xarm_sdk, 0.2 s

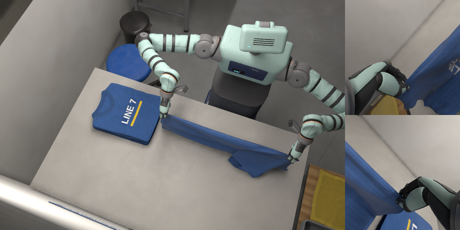R 461 -303 205, 0 0 -100, 100 0 0, 0, tips 14 36 102, 18 49 105, 4 47 105. L 455 306 204, 0 0 -100, -100 0 0, 1, tips 14 -35 103, 18 -49 105, 4 -48 104. Base. Camera 975 -47 1546, -36 -15 -92, -36 93 -2
right.set_servo_cartesian([460.5, -302.5, 205.3, 179.9, 0.1, 89.9])
right.set_gripper_position(0)
right.move_thumb(13.7, 35.9, 102.4)
right.move_index(18.1, 48.8, 104.9)
right.move_middle(3.8, 47.5, 104.6)
left.set_servo_cartesian([454.9, 305.6, 204.3, 179.8, 0.0, -90.0])
left.set_gripper_position(11)
left.move_thumb(13.9, -34.5, 102.9)
left.move_index(18.3, -48.5, 104.7)
left.move_middle(3.5, -47.8, 104.0)
base.move(0.0, 0.0, 0.0)

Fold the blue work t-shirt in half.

right.set_servo_cartesian([438.0, -302.8, 221.1, 180.3, -0.1, 90.0])
right.move_thumb(17.0, 61.7, 86.9)
right.move_index(16.8, 27.8, 94.5)
right.move_middle(3.6, 37.6, 99.5)
left.set_servo_cartesian([433.7, 306.4, 221.0, 179.5, -0.1, -90.0])
left.set_gripper_position(0)
left.move_thumb(17.0, -62.1, 87.2)
left.move_index(16.2, -27.8, 94.4)
left.move_middle(3.9, -39.0, 99.6)
base.move(-0.1, 0.0, 0.0)
